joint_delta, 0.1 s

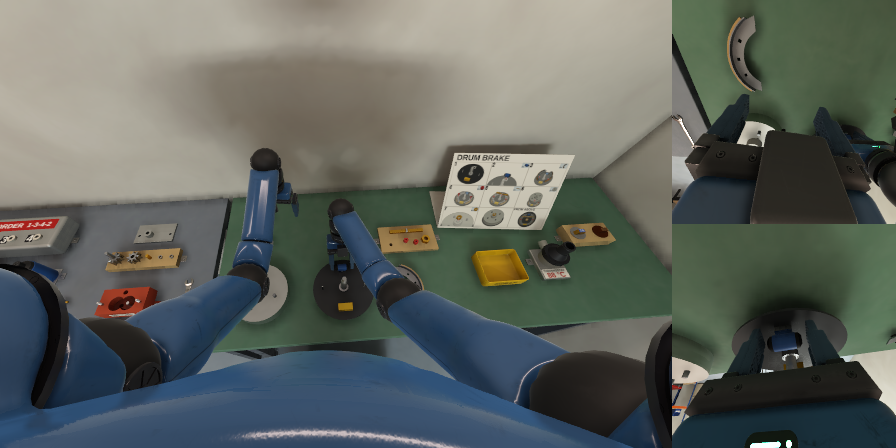R joints -27 28 56 7 -105 -160, 453 6 920, -38 -5 -92, 13 -99 0, 58. L joints 1 26 84 0 -110 -1, 585 222 1040, 0 0 -100, 0 -100 0, 94. Torso joints 835. Base. Camera 99 5 1747, 53 3 -85, 6 -100 0

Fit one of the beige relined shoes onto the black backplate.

R499502497500501500500
